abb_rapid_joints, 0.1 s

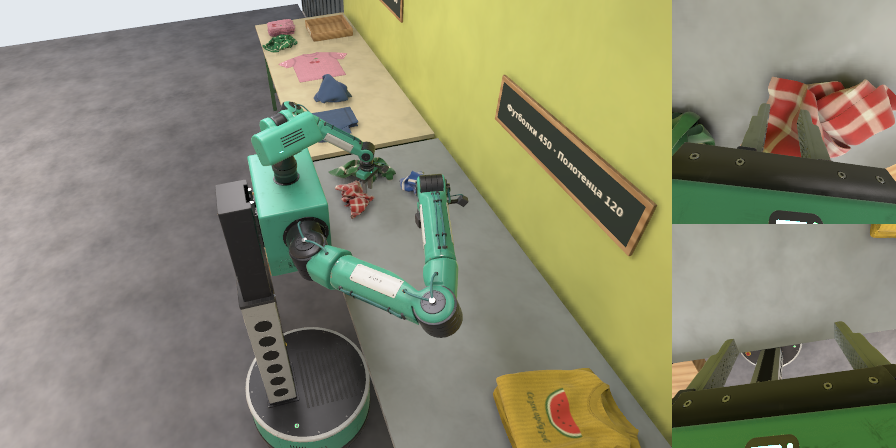R joints 103 55 -80 127 104 -100 74, 446 -221 1249, 8 0 -100, 0 -100 0, 110. L joints 54 79 -85 98 77 -61 -29, 459 538 871, 0 0 -100, -78 -63 0, 32. Torso joints 760. Base. Camera -23 -1190 2297, 13 73 -68, 97 -23 -6
T_ROB_R: MoveAbsJ [102.9,54.7,-80.2,126.7,103.7,-100.2,73.5], vmax, fine, tool0;
T_ROB_R: g_MoveTo 110.0;
T_ROB_L: MoveAbsJ [54.0,78.8,-85.2,97.9,77.5,-60.8,-29.1], vmax, fine, tool0;
T_ROB_L: g_MoveTo 32.0;
Set_torso [759.7];
Set_base [0.0,0.0,0.0];

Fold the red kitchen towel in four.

T_ROB_L: MoveAbsJ [53.6,79.4,-84.5,98.6,77.5,-60.7,-20.7], vmax, fine, tool0;
T_ROB_L: g_MoveTo 35.0;
Set_base [0.0,-0.1,0.0];
